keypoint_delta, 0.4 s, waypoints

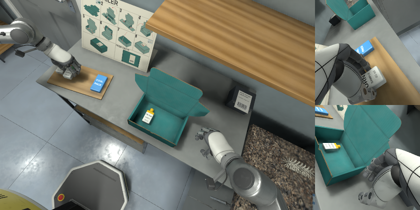R 241 573 90, -1 100 8, -14 -9 99, 34, tips 14 25 134, 25 76 135, 7 76 135, -12 76 131. L -369 684 458, 0 100 0, -96 0 27, 34, tips 14 -23 134, 25 -73 135, 7 -73 135, -11 -73 131. Base. Camera 738, 11 91 40, 99 -12 0

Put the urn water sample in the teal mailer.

R500500500501501496499500505t499500500i500500500m500500500r500500500 L505439498515501495486501503t501472492i498516495m499510497r500504499 B500500500
